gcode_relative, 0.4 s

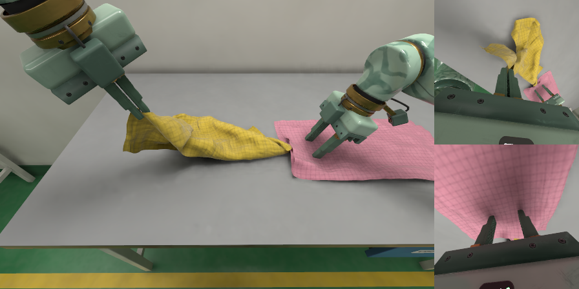R 563 -245 160, 0 28 -96, -100 1 0, 46. L 500 126 317, 20 -22 -96, 63 -72 29, 2. Base. Head 0 48. Camera 267 0 489, 67 0 -74, 0 -100 0

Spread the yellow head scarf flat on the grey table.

T2 G91 G1 X-8.7 Y0.3 Z7.4 A1.3 B1.3 C-1.2 S5.0
